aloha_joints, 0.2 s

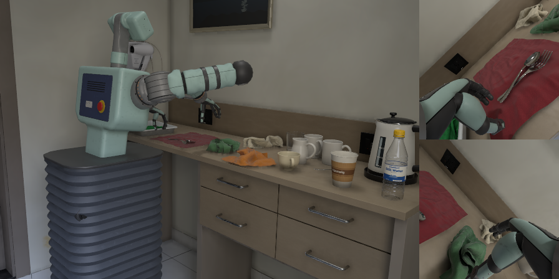R joints 99 57 -84 133 79 -103 136, 463 -91 992, 17 0 -99, 99 -1 17, 81, tips 13 -10 103, 18 89 104, 3 90 105. L joints 41 80 -41 135 68 -80 94, 436 248 907, 0 -9 -100, -100 1 0, 39, tips 12 -13 104, 18 -65 105, 3 -65 106. Torso joints 226. Base. Camera -797 -1386 1259, 68 70 -20, 72 -70 2
[0.707, 1.390, -0.711, 2.355, 1.193, -1.404, 1.640, 0.49, 0.012, -0.013, 0.104, 0.018, -0.065, 0.105, 0.003, -0.065, 0.106, 1.729, 0.993, -1.474, 2.313, 1.372, -1.803, 2.371, 1.00, 0.013, -0.010, 0.103, 0.018, 0.089, 0.104, 0.003, 0.090, 0.105, 0.226, 0.000, 0.000, 0.000]

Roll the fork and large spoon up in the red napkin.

[0.707, 1.391, -0.710, 2.355, 1.192, -1.403, 1.639, 0.45, 0.012, -0.017, 0.104, 0.018, -0.063, 0.105, 0.003, -0.062, 0.106, 1.730, 0.985, -1.476, 2.311, 1.372, -1.808, 2.379, 1.00, 0.013, -0.007, 0.104, 0.018, 0.086, 0.105, 0.003, 0.087, 0.105, 0.226, 0.000, 0.000, 0.000]
